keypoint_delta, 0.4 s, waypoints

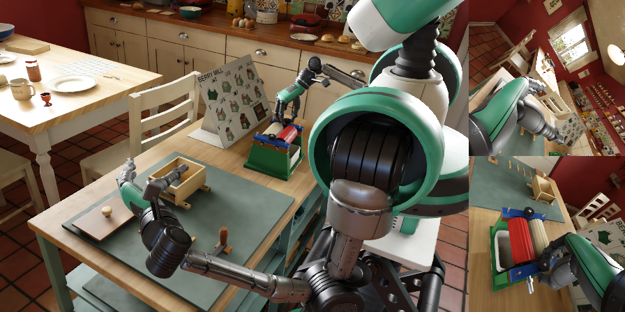R 225 589 1234, 1 100 0, -93 1 -36, 25, tips 15 21 124, 24 62 126, 7 61 126, -10 40 66, -22 39 60. L -138 416 621, 23 -8 97, 96 -12 -24, 96, tips 15 12 123, 21 -106 124, 4 -106 125, -13 -107 122, -28 -104 102. Base. Camera 738, 3 52 85, 100 -5 0

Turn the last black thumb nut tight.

R502502501481500470519500526t503531490i498487494m499486492r500500496l501500497 L501501500
